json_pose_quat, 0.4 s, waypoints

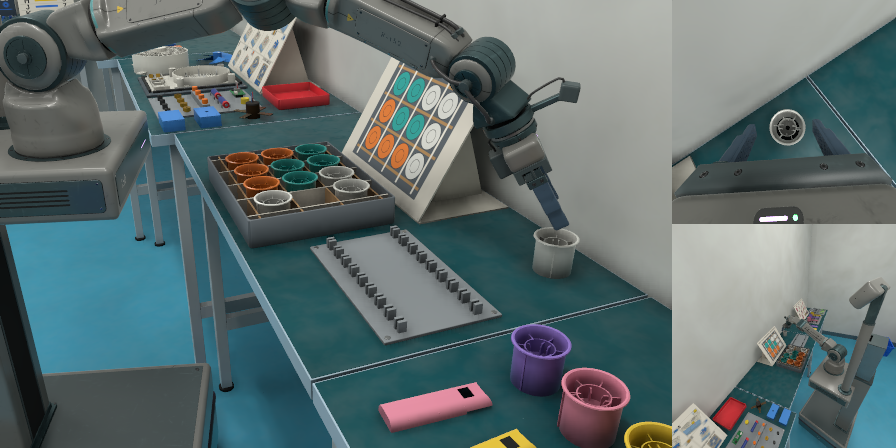R 816 -299 860, 51 -13 -85, -25 -97 0, 80. Base. Camera 423 -1113 1236, 9 90 -43, 99 -10 -1
{"arm": {"position": [0.816, -0.299, 0.860], "rotation": [0.032, 0.954, -0.121, 0.271], "gripper": 0.080}, "base": [0.000, 0.000, 0.000]}

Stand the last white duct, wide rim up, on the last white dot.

{"arm": {"position": [0.824, -0.303, 0.857], "rotation": [0.033, 0.954, -0.119, 0.274]}}
